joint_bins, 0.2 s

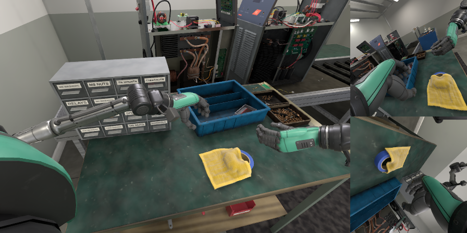R joints 31 20 -16 88 -101 79 20, 557 -65 201, 73 62 -27, -67 59 -46, 29, tips 15 25 124, 21 69 125, 4 69 125, -12 70 122, -28 72 109. L joints 20 63 -28 125 51 -38 30, 473 149 225, 28 -36 -89, -85 34 -41, 43, tips 15 -18 124, 21 -76 125, 4 -76 125, -12 -77 122, -27 -79 109. Torso joints 425. Camera 78 38 581, 68 34 -65, 45 -89 0

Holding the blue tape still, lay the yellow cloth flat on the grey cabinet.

133 122 126 114 122 133 149 79 128 128 128 128 128 128 128 128 128 128 128 128 128 128 128 139 118 112 123 128 117 109 117 128 128 128 128 128 128 128 128 128 128 128 128 128 128 128 128
